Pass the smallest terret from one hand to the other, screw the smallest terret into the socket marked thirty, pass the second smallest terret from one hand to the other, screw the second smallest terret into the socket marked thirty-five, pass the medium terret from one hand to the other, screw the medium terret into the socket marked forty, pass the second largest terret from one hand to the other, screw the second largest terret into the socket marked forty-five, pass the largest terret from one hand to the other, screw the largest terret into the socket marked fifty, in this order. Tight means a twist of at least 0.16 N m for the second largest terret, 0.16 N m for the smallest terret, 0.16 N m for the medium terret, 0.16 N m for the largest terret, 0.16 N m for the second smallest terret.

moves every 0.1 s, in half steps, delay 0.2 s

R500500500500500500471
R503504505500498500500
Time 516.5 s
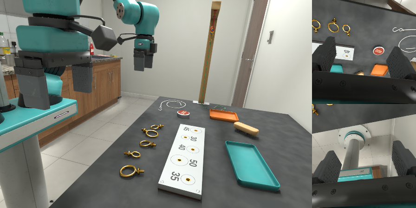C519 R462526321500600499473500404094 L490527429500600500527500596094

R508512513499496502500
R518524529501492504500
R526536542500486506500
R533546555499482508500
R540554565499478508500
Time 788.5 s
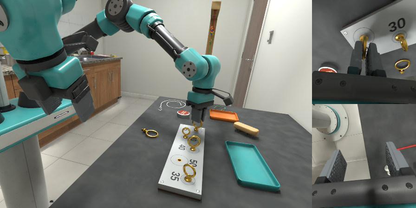C519 R460536330510592537596500473073 L545568399500600500421500439007

L498500499500546500500
L498500499500590500500
L498500499500604500500
L498500499500604500500
L498500499500606500500
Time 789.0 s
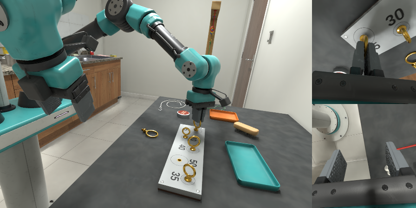C519 R460536330510592537596500473073 L545568399500600499405500468006

L498500499500608500500
L500500500500606500500
L500500500500606500500
L500500500500604500500
L501500498500606500500
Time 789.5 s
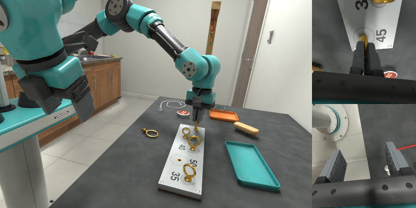C519 R460536330510592537596500473073 L545568399500600499422500562006

L501500498500606500500
L501500498500606500500
L501500498500604500500
L501500498500602500500
L501500498498604499500
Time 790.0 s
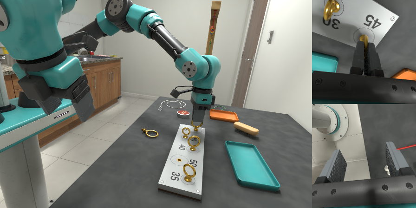C519 R460536330510592537596500473073 L545568399499600500511500599006

L501500498498606499500
L501500498498604499500
L499500497498604499500
L499500497498604499500
L499500497498606499500
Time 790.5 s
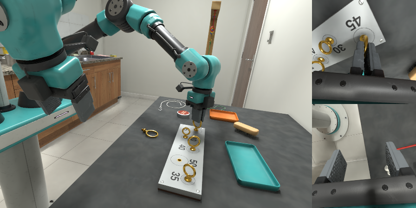C519 R460536330511592537596500473073 L545568399499600500589501546006

L499500497498606499500
L499500497498606499500
L499500497498606499500
L499498497500602500500
L499498497500604500500
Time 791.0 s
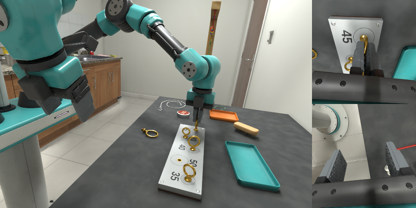C519 R460536330510592537596500473073 L545568399500600500586500449006

L499498497500604500500
L499498497500604500500
L499498497500604500500
L499498497500604500522
L498498499500580500500
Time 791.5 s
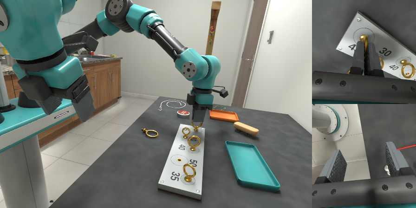C519 R460536330510592537596500473073 L545568399500600500506500400006

L498498499500540500500
L500500500500514500500
hold
hold
hold
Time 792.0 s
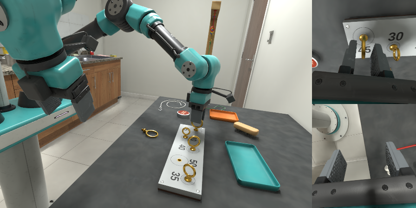C519 R460536330511592537596500473073 L545568398500600500449500414028

hold
L500500500500454500523
L500500500500410500500
L500500500500398500500
L500500500500396500500
L500500500500394500500
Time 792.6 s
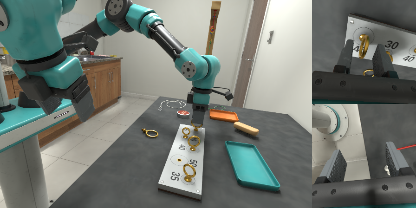C519 R460536330510592537596500473073 L545568399500600500490500401042

L500500500500396500500
L500500500500398500500
L500500500500396500500
L500500500500394500500
L500500500500396500500
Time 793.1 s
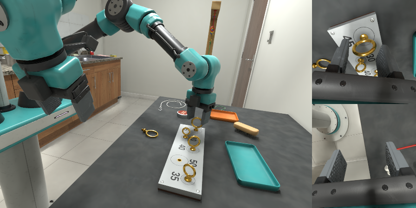C519 R460536330510592537596500473073 L545568399500600500578500437051

L500500500500396500500
L500500500498396499500
L500500500498396499500
L500500500499394502500
L500500500499396502500
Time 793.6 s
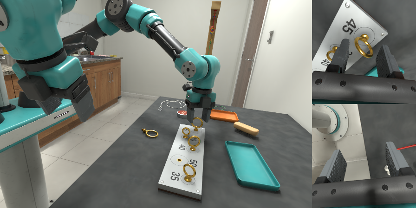C519 R460536330511592537596500473073 L545568399500600499595500531051

L500500500500396500500
L500500500500396500500
L500500500500394500500
L500500500500396500500
L500500500500398500500
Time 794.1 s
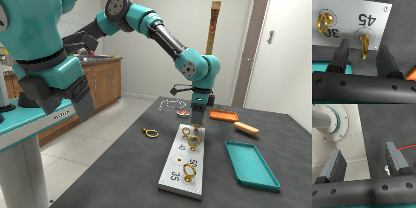C519 R460536330510592537596500473073 L545568398500600499525501597051

L500500500500396500500
L500500500500396500500
L500500500500396500500
L500500500500396500500
L500500500500394500500
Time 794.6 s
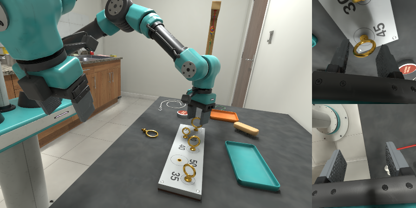C519 R460536330510592537596500473073 L545568398500600500432500574051

L500500500498398499500
L500500500498398499500
L500500500500396500500
L500500500500398500460
L500500500500422500460
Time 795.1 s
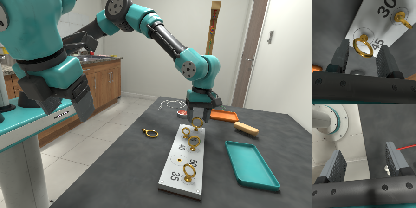C519 R460536330510592537596500473073 L545568399500600499402500483051

L500502500500460500460
L500502500500488500463
L500502500500496500500
hold
hold
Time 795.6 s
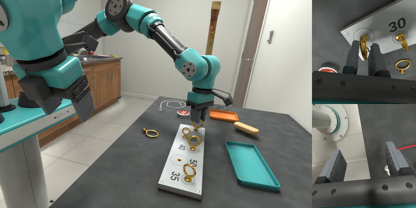C519 R460536330510592537596500473073 L545568399500600500421500439015

L498500499499508502500
L498500499500546500500
L498500499500586500500
L498500499500604500500
L498500499500604500500
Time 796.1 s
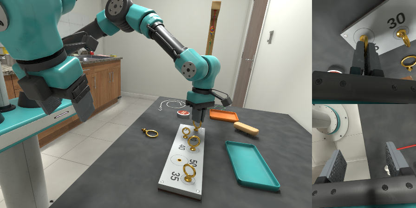C519 R460536330510592537596500473073 L545568399500600499409500459006

L498500499500606500500
L500500500500604500500
L500500500500606500500
L500500500500606500500
L500500500500604500500
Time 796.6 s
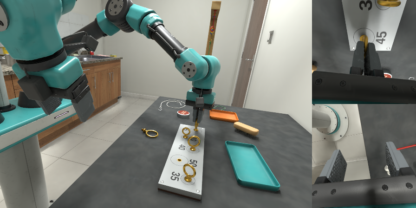C519 R460536330510592537596500473073 L545568399500600499416500554006

L500500500501604498500
L501500498501606498500
L501500498501604498500
L501500498501602498500
L501500498501602498500
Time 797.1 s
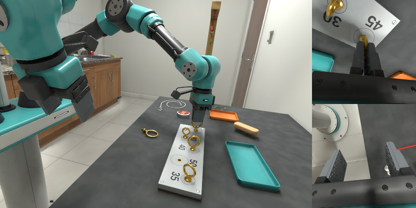C519 R460536330510592537596500473073 L545568399499600500501500600006

L501500498500606500500
L501500498498606499500
L501500498498604499500
L501500498498604499500
L499500497498604499500
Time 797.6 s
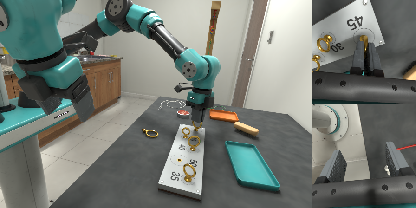C519 R460536330511592537596500473073 L545568399499600500584501554006

L499500496498604499500
L499500496498604499500
L499500497498604499500
L499498497498604499500
L499498497500606500500
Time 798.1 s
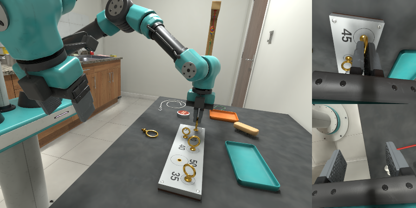C519 R460536330510592537596500473073 L545568399500600500591500459006

L499498497500604500500
L497498497500606500500
L497498497500606500500
L497498497500604500500
L497498497500602500522
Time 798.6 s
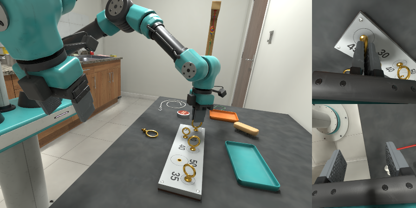C519 R460536330510592537596500473073 L545568399500600500515500401006

L498498499500580500500
L498498499500540500500
L498498499500514500500
hold
hold
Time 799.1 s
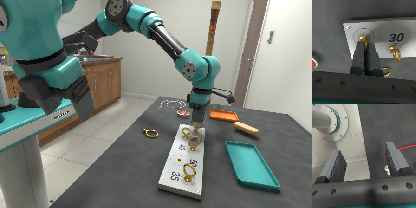C519 R460536330511592537596500473073 L545568399500600500449500414010

L500500500
hold
hold
L500500500500484500523
L500500500500464500500
L500500500500438500500
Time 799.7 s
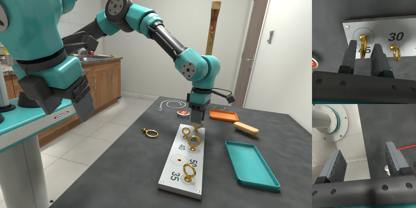C519 R460536330510592537596500473073 L545568398500600500451500413028

L500500500499416502500
L500500500499404502500
L500502500500402500500
L500500500500404500500
L500500500500404500500
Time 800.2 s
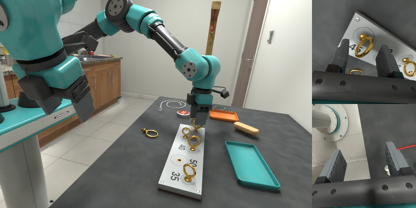C519 R460536330511592537596500473073 L545568398500600499520499402051

L500500500500404500500
L500500500500402500500
L500500500500404500500
L500500500500404500500
L500500500500402500500
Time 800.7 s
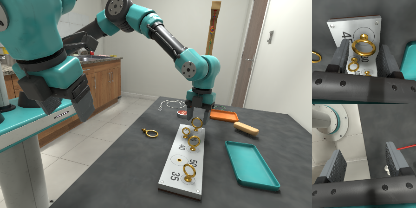C519 R460536330511592537596500473073 L545568399500600499590500457051

L500500500500402500500
L500500500499402502500
L500500500499410502460
L500502500500440500460
L500502500500474500460
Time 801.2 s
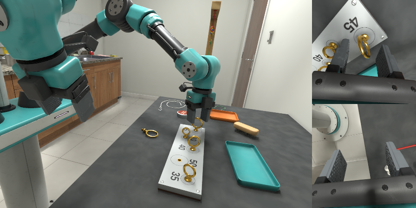C519 R460536330510592537596500473073 L545568398500600499589501546051

L500502500500492500460
hold
hold
hold
hold
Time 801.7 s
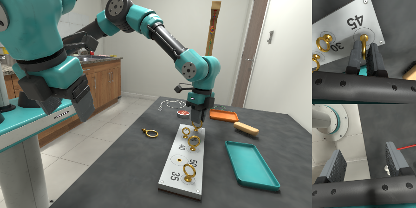C519 R460536330510592537596500473073 L545569399500600499578500563010

hold
L498500499500540500500
L498500499500582500500
L498500499500596500500
L498500499500598500500
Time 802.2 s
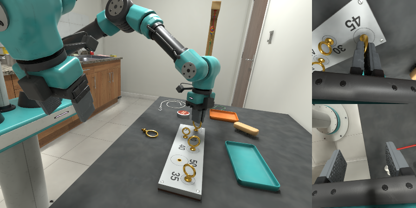C519 R460536330510592537596500473073 L545569399500600499589500546006

L498500499500596500500
L498498499500596500500
L498498499500596500500
L500498500500598500500
L500498500500598500500
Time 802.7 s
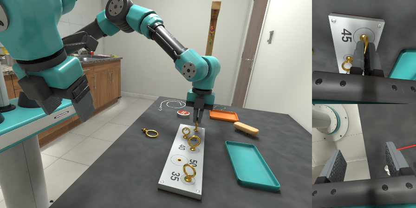C519 R460536330510592537596500473073 L545569399500600499591500458006

L500498500500596500500
L501498498500596500500
L501498498500594500500
L501498498500584500500
L501498498498568499500
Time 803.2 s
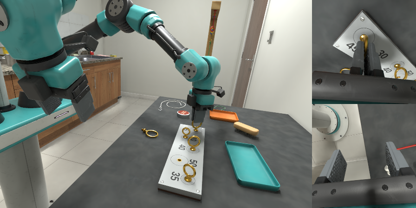C519 R460536330510592537596500473073 L545569399499600500521500402006

L501498498498554499500
L501498498500540500500
L501498498500530500500
L501498498500522500500
L501498498500512500500
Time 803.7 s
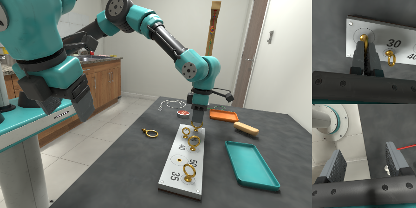C519 R460536330510592537596500473073 L545569399499600500469500405006

hold
L501498498498506499500
hold
hold
L501498498501506498516
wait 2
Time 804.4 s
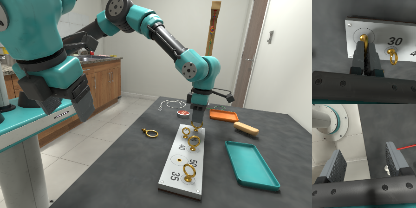C519 R460536330511592537596500473073 L545569399499600500464499407006

hold
hold
hold
L500492500
L498482499500498500500
L494472500499492502500
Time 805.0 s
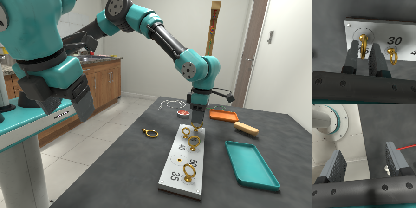C519 R460536330511592537596500473073 L545568398500600500461500408022

L489466501499482502540
L479468500500462500540
L467478498502442501537
L456488499503426503500
L451494501503416503500
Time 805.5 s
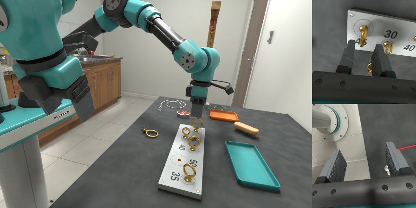C519 R460536330510592538596500473073 L542561399500600500476499403037

L449498501503410503500
L448500500504410501500
L448498500504412501500
L448498500504410501500
L449498501504410501500
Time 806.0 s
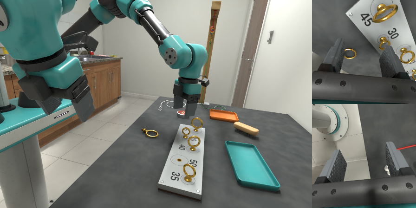C519 R460536330510592538596500473073 L529560398497600501552503415065

L449498501506410502500
L448498500506410502500
L450500499506412500500
L449498501506410500500
L448498500506412500500
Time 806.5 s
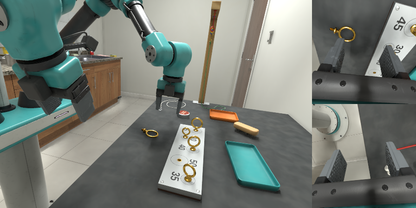C519 R460536330510592538596500473073 L515559398494600502598506484065

L448498500508410501500
L449500501508410501500
L454508500506420500500
L460514500506432500500
L471526499506450500500
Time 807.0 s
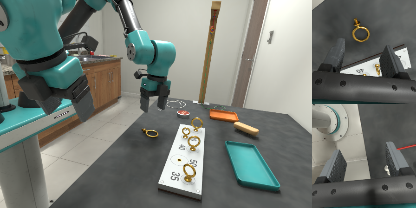C519 R460536330510592538596500473073 L500559398492600504576503565065

L484534499504470501500
L492532499500486500500
L497524501500496500500
hold
L500504500
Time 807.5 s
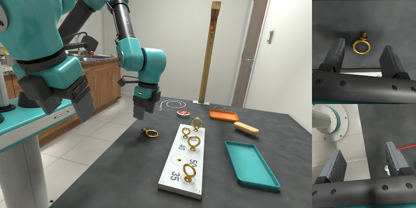C519 R460536330510592537596500473073 L494566398491599505545500589065

hold
hold
L500506500500500500465
L499512502
L499520502
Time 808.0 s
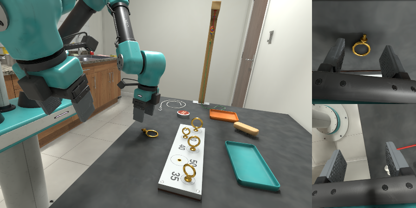C519 R460536330511592537596500473073 L493567398490599505545500589064

L499526502500502500500
L497534501
L497536503498502499500
L497536503498502499500
L497530501500502500500
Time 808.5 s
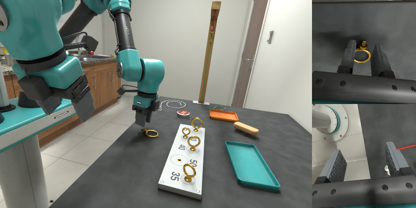C519 R460536330511592537596500473073 L493575399490599505546500589030

L499526502
L499520502
L499512502
L500508500
hold
